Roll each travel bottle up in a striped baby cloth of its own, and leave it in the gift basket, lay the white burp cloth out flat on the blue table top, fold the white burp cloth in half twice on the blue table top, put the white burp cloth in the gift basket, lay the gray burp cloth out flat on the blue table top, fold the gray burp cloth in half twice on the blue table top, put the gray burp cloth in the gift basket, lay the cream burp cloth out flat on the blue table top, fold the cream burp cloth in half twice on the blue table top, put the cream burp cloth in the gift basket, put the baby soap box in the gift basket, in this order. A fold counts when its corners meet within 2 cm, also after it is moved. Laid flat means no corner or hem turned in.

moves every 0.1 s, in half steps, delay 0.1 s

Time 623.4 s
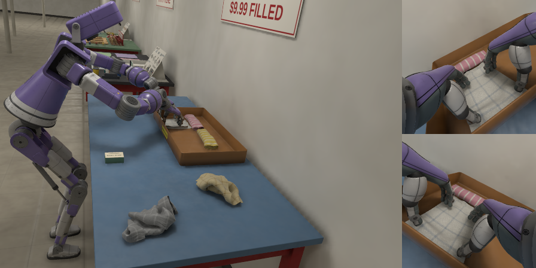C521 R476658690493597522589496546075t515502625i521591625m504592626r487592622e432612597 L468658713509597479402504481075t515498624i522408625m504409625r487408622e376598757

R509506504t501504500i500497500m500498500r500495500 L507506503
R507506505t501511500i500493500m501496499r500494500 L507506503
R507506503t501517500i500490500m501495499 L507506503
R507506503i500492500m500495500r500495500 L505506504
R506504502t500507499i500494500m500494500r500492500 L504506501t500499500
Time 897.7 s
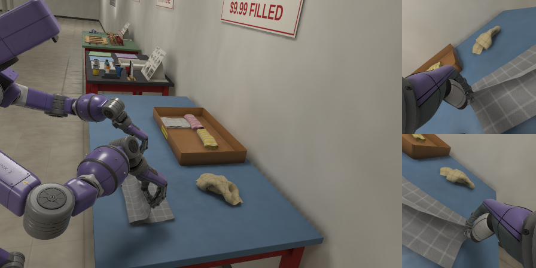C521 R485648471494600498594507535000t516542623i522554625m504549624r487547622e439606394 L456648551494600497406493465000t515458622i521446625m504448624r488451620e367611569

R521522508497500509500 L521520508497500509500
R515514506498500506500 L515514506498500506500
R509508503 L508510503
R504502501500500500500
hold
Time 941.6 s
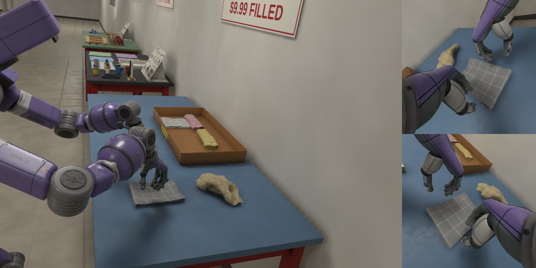C521 R474646492481598491565520573031t515524625i521570626m504570625r487570622e442605408 L461646523480598494403481513030t515476624i521430625m504430625r487430622e381623549

R461532501 L472532473
R470540500 L480540478499502502500
R478540501 L487542484
R485538501 L491536490
R490528503 L494528493
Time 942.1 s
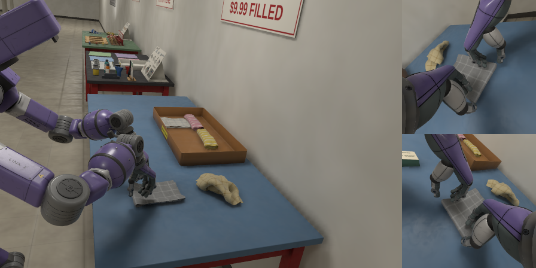C521 R465655491480597490564521574031t515524625i521570626m504570625r487570622e439610406 L455656517478597495403479515030t515476624i521430625m504430625r487430622e376629548

R495520502 L498520495
R497510501 L499512497
hold
hold
hold
R498500499 L498500499
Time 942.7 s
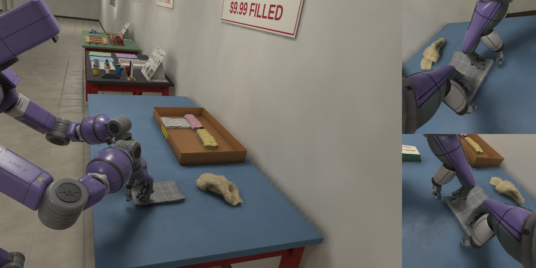C521 R464659492480597490564521574031t515524625i521570626m504570625r487570622e439611406 L455659516478597494403479515030t515476624i521430625m504430625r487430622e375630547

R494500498 L496500499
R493502495 L494500498
R493500495 L494500498
R493500495 L494500498
R491500497 L494500498
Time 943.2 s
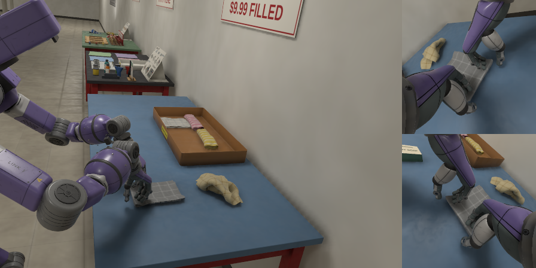C521 R463659491480597490564521574031t515524625i521570626m504570625r487570622e438612405 L453659516478597495403479515030t515476624i521430625m504430625r487430622e374630548

R491500497 L494500498
R494500498 L495500496
R498500499
hold
L500500500
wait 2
R496500499 L498500499
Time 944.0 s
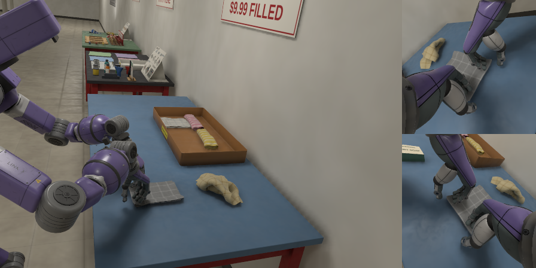C521 R461659490480597490564521574031t515524625i521570626m504570625r487570622e438612404 L452659515478597494403479515030t515476624i521430625m504430625r487430622e374631548

R494500498e502494494 L496500499
R492500497 L494500498
R494498498 L494498498
R494500498 L496498499
R496500499 L496498499
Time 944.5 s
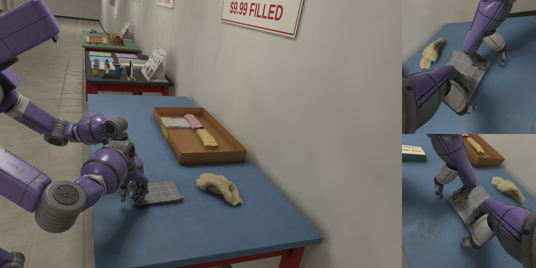C521 R460659490480597490564521574031t515524625i521570626m504570625r487570622e438611403 L451659515478597494403479515030t515476624i521430625m504430625r487430622e373631548

R497494497 L498496499
R499488497 L498490499
R500480500 L498480499
R499476502 L498476499
L500484500
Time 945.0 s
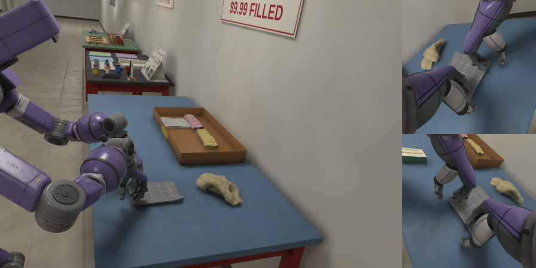C521 R459655490480597490564521574031t515524625i521570626m504570625r487570622e439610403 L451655515478597494403479515030t515476624i521430625m504430625r487430622e374630548

R500494500 L500494500
hold
hold
R507498498503502499500 L504498506501498498500
R516496497503504499500 L508496512
R527494497503508497500 L516492521500496496500
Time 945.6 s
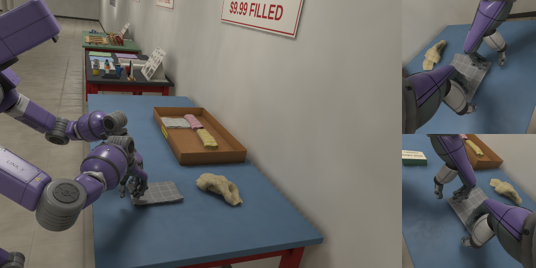C521 R460654490481598491565520574031t515524625i521570626m504570625r487570622e439610402 L451654516479598495403480514030t515476624i521430625m504430625r487430622e374629549

R533492497504510495500 L520492527498496493500
R543488494505510493500 L522490532499494491500
R550486493507512494500i500499500 L525488537499494491500i500499500r500501500
R551488493507514494500 L529486538499492491500i500501500
R550490493507514494500 L529488538499492491500
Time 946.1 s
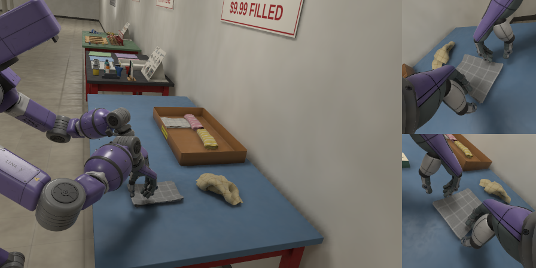C521 R472651488484599497573513567030t515524625i521569626m504570625r487570622e439609401 L458651524486599492401487509031t515476624i521430625m504430625r488430622e374628551

R544488495505512493500 L526488533499494491500
R538490495505510493500 L521490529500496494500
R529492498504508495500 L516492521500496494500
R523496496503506497500 L512494515
L505498508501498498500
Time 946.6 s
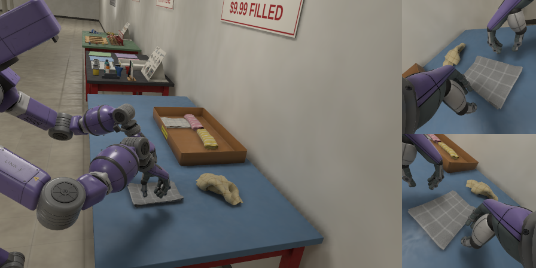C521 R481649487489599502579508561030t515524625i521569626m504570625r487570622e440608401 L463649531492599491400493505030t515476624i521431625m504430625r488431622e375626552

hold
R500500500
hold
R500500500500502500500i500501500
R499500504500506500500 L499498502
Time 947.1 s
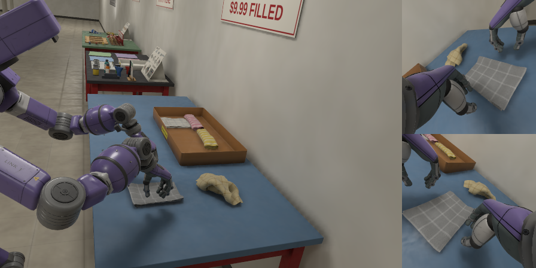C521 R482649487489599503580507560030t515524625i521569626m504570625r487570622e440608401 L464649532493599492400493504030t515476624i521431625m504430625r488431622e375626552

R499500508499510497500t500498500i500502500m500501500r500501500 L498492506i500499500r500499500
R499500515499516497500e503498514 L494488511500498500500
R498500518500522496500m500502500r500502500 L491486512m500499500
R499502521498528495500t500498500i500502500m500503500r500503500 L487482517501496498500
R499502525498532495500m500502500r500502500 L484478520499496497500t500501500i500499500r500499500
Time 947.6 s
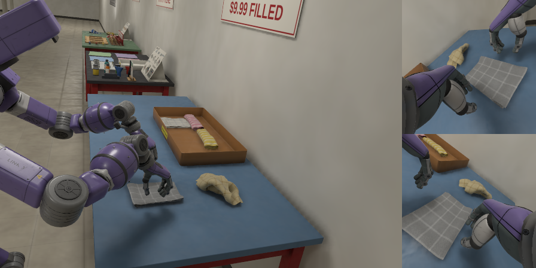C521 R482649492493600503590505544035t515522625i521572626m504572625r487573622e440608406 L462645535494599492400494502031t515476624i521430625m504430625r487430622e374625554

R499502527498534495500t500496500i500504500m500503500r500503500 L480480520499496497500
R499504527498534495500t501499500i500502500m500501500r500501500 L477482521499494497500t500502500i500499500m500499500r500499500
R499506527498534495500t501496500i500504500m500504500r500504500 L475484523499494497500i500499500r500499500
R499506527498534495500t500499500i500501500m500501500r501501500 L474486524499494497500i500499500m500499500r500499500
R498506529497534497500t500495500i500504500m500505500r501505500 L469488525499496497500i500499500m500499500r500499500
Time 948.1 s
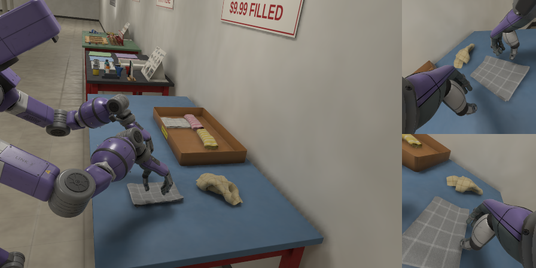C521 R482650498498600503599502516043t515518625i521576626m504576625r487576622e440611419 L456641540497599491400496498034t514478624i521429625m504429625r487428622e368625558

R498506529497534497500t500498500i500501500m500501500r500501500 L467488526499496497500t501501500i500499500m500499500r500499500
R500508530499534497500t500495500i500505500m500505500r500505500e493494559 L465492525499494497500i500499500m500499500r500499500
R500510530499534497500t500498500i500502500m500501500r500501500 L465494525500494496500t500502500i500498500m500498500r500498500
R500512528498534499500t500495500i500505500m500505500r500505500 L461496526500494496500t500502500
R500514530498534499500t500498500i500501500m500501500r500502500 L455500528498494495500t500503500i500498500m500498500r500498500
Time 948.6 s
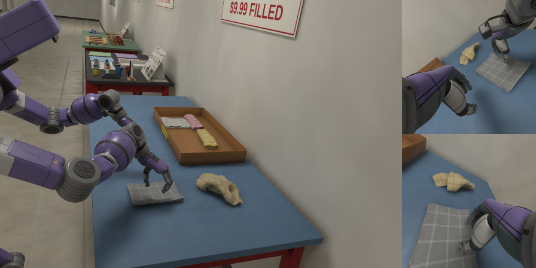C521 R482653506500600502599500485052t515513625i521580626m504580626r488581622e437610435 L447639547501599490400500493038t515479624i521427625m504426626r487426622e357625563

R500518530498534499500t500495500i500505500m500505500r500505500 L449500528498492495500i500498500m500498500r500498500
R500524530498532499500t500498500i500502500m501502500r500502500 L444500524496492492500t500503500i500498500m500498500r500498500
R499528527498528499500t500495500i500505500m501505500r500504499e476486566 L443500522496494492500i500498500m500498500r500498500e425494519
R499524521498524499500t500497500i500503500m500503500e480478554 L451500518498496495500t500502500i500498500m500498500r500498500e435490514
R501518515498518499500t500497500i500503500m500503500r500503500e484480543 L463500514499496497500e450492509
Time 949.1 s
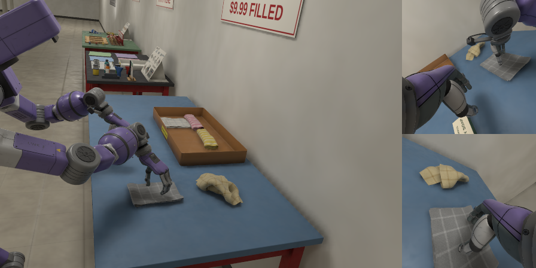C521 R482659513500600500590500457064t515507625i521587626m504586626r488587621e431607452 L432639553508599488401506487045t515483624i521423625m504423626r487423622e339625567

R502512511500512500500e486484531 L475500510499496497500
R500508504500506500500 L488502504
L496500500
hold
R500500500
R500502500
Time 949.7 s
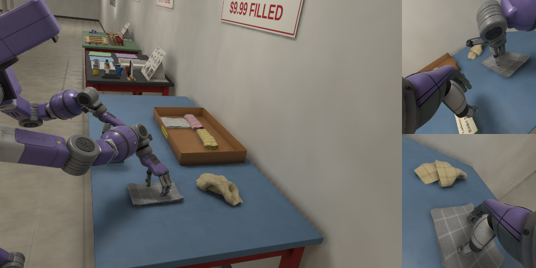C521 R482660514500600500589500454066t515507625i521587626m504587626r488588622e429605456 L430639554509599487401507485045t515483624i521423625m504423626r487422622e334624568

R500508500
R500512500
R500510500
R500506500
R500504500
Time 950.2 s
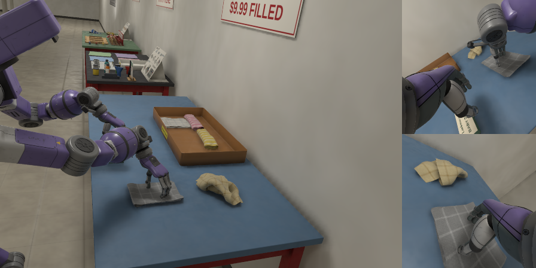C521 R482662514500600500589500454066t515506625i521587626m504587626r488588622e428606457 L430639554509599487401507485045t515483624i521423625m504423626r487422622e335624568

R500504500
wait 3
R497502501t501499500i500501500m500501500r500501500
R494502500500496500500t501499499
R490502498500490500500m500501500
R485502494500484500500t500498499
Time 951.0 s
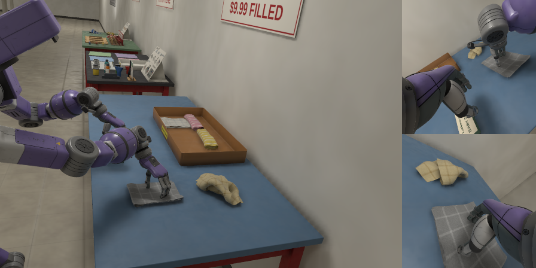C521 R480662514500600500591499458067t516506624i521588626m504588625r487589622e429607455 L430639554509599487401507485045t515483624i521423625m504423626r487422622e335624568

R481502493500482500500
R477502494500478500500
R472502494499474502500m499501500
R473502492499474502500
R473504492499474502500t499499501
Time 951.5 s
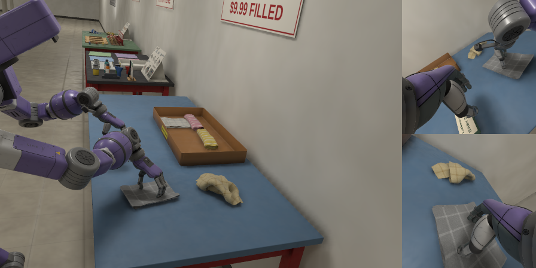C521 R475662512501600500597499476069t516505624i521589626m504589625r487589622e433611444 L430639554509599487401507485045t515483624i521423625m504423626r487422622e335624568

R473504492502474501500
R471502492501472503500m500499500
R471504492499474502500i500500499
R473504492500474500500
R473504492500474500500
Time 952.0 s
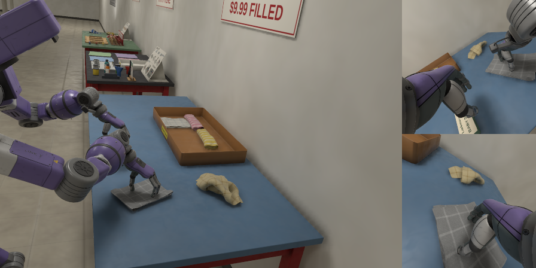C521 R468662510501600500600499500069t515505625i521588625m503589625r487589622e435614434 L430639554509599487401507485045t515483624i521423625m504423626r487422622e335624568

R474504490499472502500m501500500
R471504492499472502500t499498500i500500501
R471504492500474500500m501499500
R471504492500474500500
R474504490500474500500m500499500r500501500
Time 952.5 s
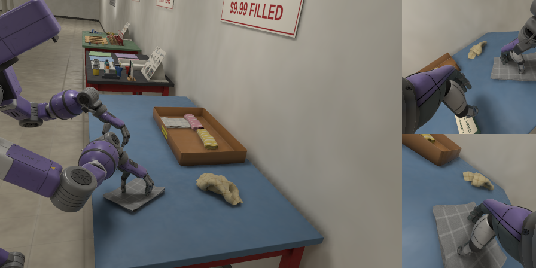C521 R460662508501600500597499523069t515505625i521589626m504589625r487589622e437615426 L430639554509599487401507485045t515483624i521423625m504423626r487422622e335624568

R474502490499474502500t499499500r500499500
R474504490499474502500t500506500i500497500m500498500r500495500
R474504490500474500500t501512500i500494500m500496500
R474504490500474500500t501515499i500492500m500495500r500496500
R474504490500474500500t500509499i500493500m500494500r500495500
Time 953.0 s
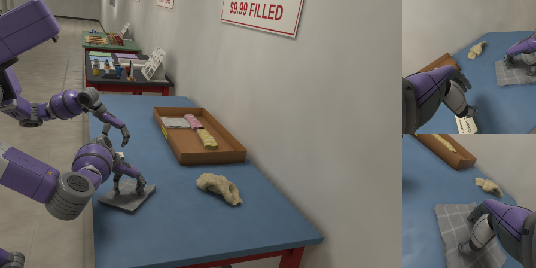C521 R453662505501600500588500548050t517518624i521583626m504585625r488584622e437615418 L430639554509599487401507485045t515483624i521423625m504423626r487422622e335624568

R472504490499472502500t499502500i500497500m500497500r500497500
R472504490499472502500t499493501i500502500m500501500r500502500
R474504488500474500500t499487501i500506500m500505501r500507500
R474504490500474500500t499486500i500507500m500506500r500508500
R474504490499474502500t500487499i500506499m500505500
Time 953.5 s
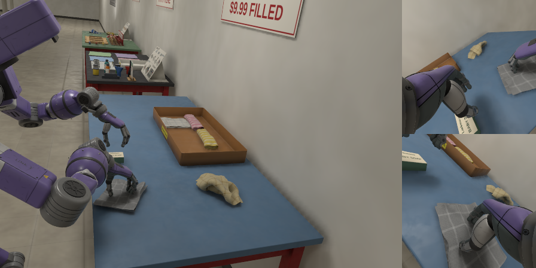C521 R447662503501600500575499566062t515511625i521587626m504588625r487588622e438614411 L430639554509599487401507485045t515483624i521423625m504423626r487422622e335624568

R474504490499474502500t500490499i500503500
R474502488500474500500t500492499
R474502488500474500500m500501500
R476504489499474502500
R479504492499478502500t500501500r500499500
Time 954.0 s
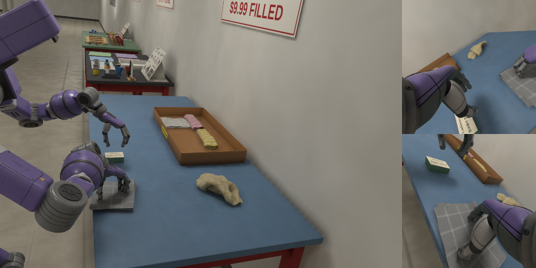C521 R439662500500600500556500583075t515501624i521590626m504591625r487590622e438613405 L430639554509599487401507485045t515483624i521423625m504423626r487422622e335624568

R483502494499482502500t501510501i500497500m500497500r500496500
R487502495500488500500t501517501i500493500m500495500
R492504497500492500500t501518500i500491500m500494500r500496500
Rt501511500i500494500m500495500r500496500
Rt501506499i500496499m500495500r500494500
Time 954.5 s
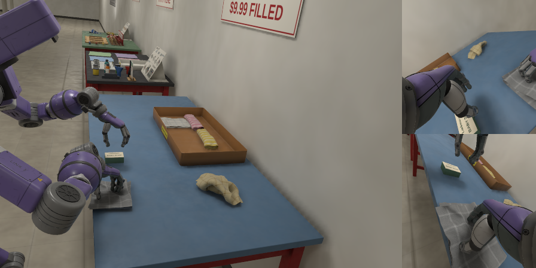C521 R437662499500600500549500587053t515516624i521583626m504585625r488584622e438612403 L430639554509599487401507485045t515483624i521423625m504423626r487422622e335624568

Ri500497499m500495500r500493500
Rt500501500m500495500r500494500
Ri500498500r500495500
Rm500497500
Rr500498500
hold
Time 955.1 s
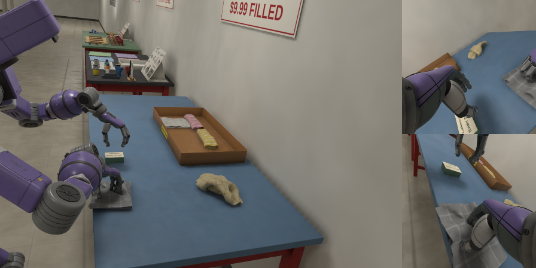C521 R437662499500600500549500587047t515517624i521579625m504579625r488575622e438612403 L430639554509599487401507485045t515483624i521423625m504423626r487422622e335624568

R503502499t500497500i500503500m500502500r500503500
R503500499t500490501i500509501m500508501r500511500
Rt500486500i500512500m500512500r500516500
R502500501t500487500m500511500r500513500
Rt500490499m500508500
Rt500493499m500505500
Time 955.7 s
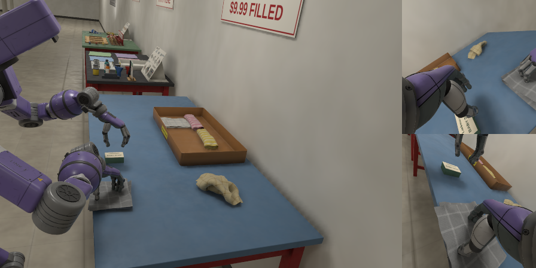C521 R437662499500600500549500587076t515501624i521591625m504593625r487592622e438612403 L430639554509599487401507485045t515483624i521423625m504423626r487422622e335624568

Rt500495499
hold
Rt501499500m500501500 Li500501500m500501500
R500500500t500502501m500499500 L500502496500504500500
R500498500t500503501 L500506487498508499500t500498500m500502500r500502500
R500496500 L502512477497512501500t500496500i500501500
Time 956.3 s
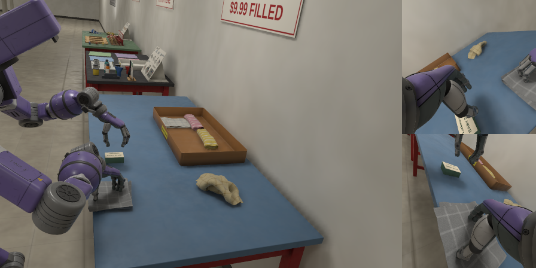C521 R437662499500600500549500587078t515499624i521591625m504594625r487592622e438612403 L430639553509599487401507487045t515483624i521424625m504423626r487422622e334624568

R500492500t500504500i500497500r500497500 L503516469497516503500t500499500m500502500
R500490500t500509501i500493501m500497500r500494500 L504520461497520503500t500498500i500501500r500502500
R500488500t500501500i500501501m500498500r500501500 L504522455497524503500t501493499i500504500m500503499r500505500
R500482500i500504500m500499500 L505522453497524503500t500497500i500503500m500504500r500504500
R500478500t500497499i500500499m500498500r500500499 L506520455497522503500t500497500i500504500r500503500
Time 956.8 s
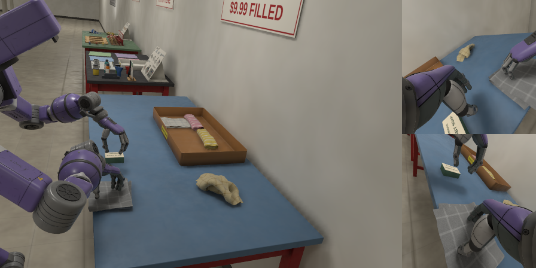C521 R437660499500600500549500587070t515505625i521589626m504591625r487590622e439611403 L431644544504599483400504504036t515477624i521427625m504427625r487427622e338627566

R503476497502502501500i500501500m500499500 L503514469497516501500t500497500m500501500
R505476493501506503500t500506500i500497500m500497500r500494500 L500506487t500501500i500501500m500501500
R507476486503510503500t500503500i500495500m500496500r500497500 L501502498t500498500i500501500m500502500
R513476477505514504500t500505500m500494500r500495500 Lt500492498i500505499m500504499
R520476469505518504500t500504500i500495500m500495500r500495500 L500500500t499500500i500501500m500500499
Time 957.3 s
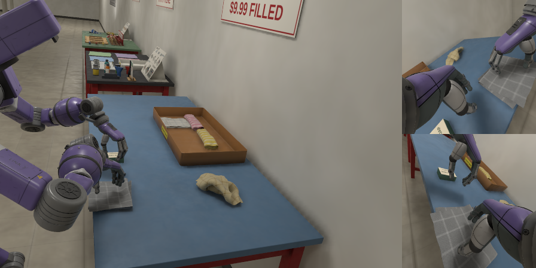C521 R438653497499600502554499584065t515507624i521586625m504587625r488586621e439609399 L431647538501598482401504513030t515475624i521430625m504430625r487429622e339628565

R521474465507522505500t500506500i500495500m500495500r500495500 Lm500499500
R521476465507522505500i500495500m500495500r500495500e495486462 Lt500505501
R521480467507520505500t500504500i500495500m500495500r500495500
R518484475505516504500t500504500i500495500m500495500r500495500
R511490483503512503500t500504500m500495500r500497500
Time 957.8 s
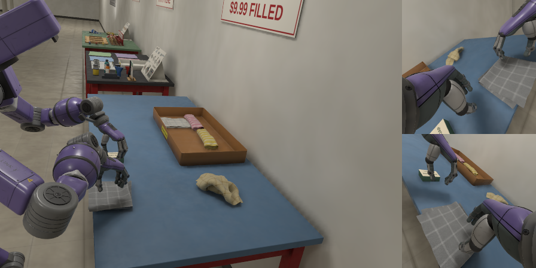C521 R444647488495600509569497572049t515514624i521578625m504578625r488577621e437606390 L431646538501598482401504513031t515476624i521430625m504430625r487429622e339627565

R505494491502508501500t500504500
Ri500498500m500499500
R501500498t500501500i500499500
Rt500503500i500498500m500499500
Rt500501500i501500500m500499500
hold
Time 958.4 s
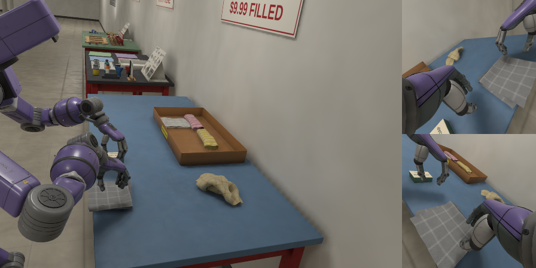C521 R444646487495599510572496570041t515519624i521575625m504575625r488576621e437606389 L431646538501598482401504513031t515476624i521430625m504430625r487429622e339627565

Ri500501500
R499502497501500498500
R498502495502504494500
R496506488502508488500
R495508485504510484500
R494512483504512482500
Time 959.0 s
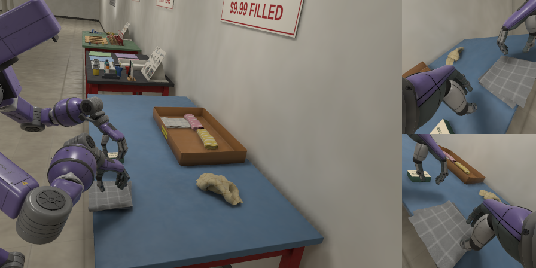C521 R444647485503599512574490566041t515519624i521575625m504575625r488576621e435608387 L431646538501598482401504513031t515476624i521430625m504430625r487429622e339627565

R492518480506514479500
R492528480505514481500
R493534485504510484500
R495538492502506490500e487520495
R499534497
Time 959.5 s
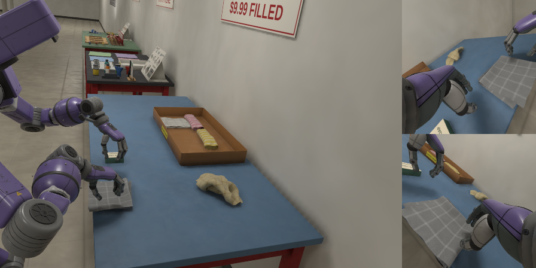C521 R443654481519597514578476558041t515519624i521575625m504575625r488576621e430615385 L431646538501598482401504513031t515476624i521430625m504430625r487429622e339627565

R499526502m500501500
R499520504
R499512502
hold
hold
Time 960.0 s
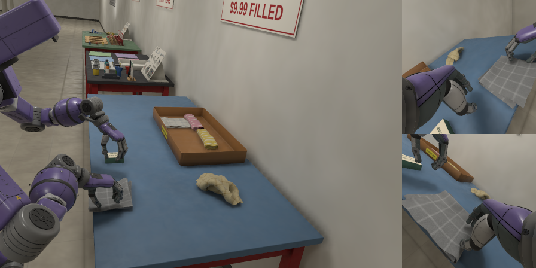C521 R443659481520597514578476558042t515519624i521575625m504576625r488576621e429617385 L431646538501598482401504513031t515476624i521430625m504430625r487429622e339627565

hold
R499500502
R499500504
R498500506
R497500508
R497500509
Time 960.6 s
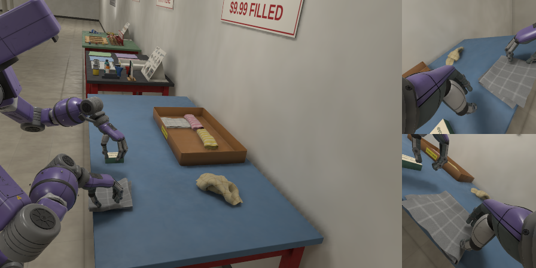C521 R442659482520597514578476558042t515519624i521575625m504576625r488576621e430617386 L431646538501598482401504513031t515476624i521430625m504430625r487429622e339627565

R497500509
R498500510
R498500510
R497500508
R498500506
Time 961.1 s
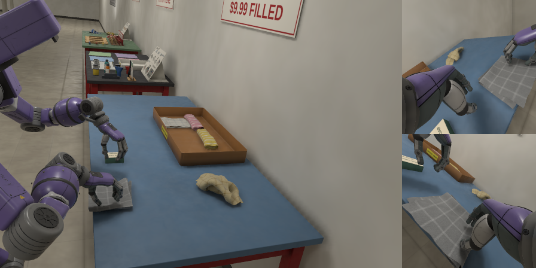C521 R442659485520597514578476558042t515519624i521575625m504576625r488576621e430619389 L431646538501598482401504513031t515476624i521430625m504430625r487429622e339627565

R499500504
hold
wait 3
R499498502 L496500499502504501500
R500496506502500501500 L493500495504510501500
R499490508504500500500 L491500495504514501500
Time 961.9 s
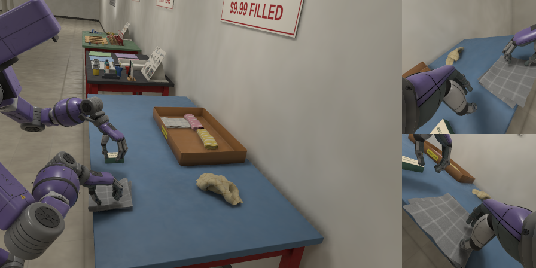C521 R441659485520597514578476558042t515519624i521575625m504576625r488576621e430619390 L431646538501598483401503515031t515476624i521430625m504430625r487429622e339627565

R500488511506500500500 L488500493504518501500
R499486515506500500500 L484502492506524502500
R499486519506500500500 L482502491508528503500
R501486522508498501500 L482504491508530503500
R501486520509498499500 L483506489506530502500
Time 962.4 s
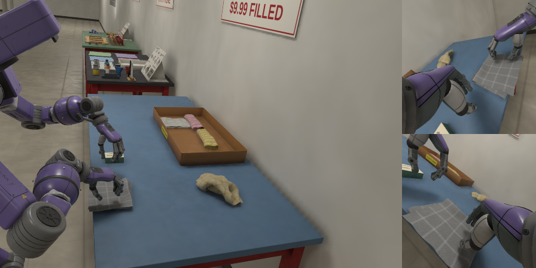C521 R441655489519596520578473556042t515519624i521575625m504576625r488576621e431619392 L427647536496599488406500535031t515476624i521430625m504430625r487429622e339625567

R501488520509500499500e505498510 L483506487506530500500
R502490522509500499500 L484506490506530500500
R504492525511500500500 L486506491506530502500
R502494524510498502500 L488508491506530502500
R502496524509498499500 L489508490504530500500
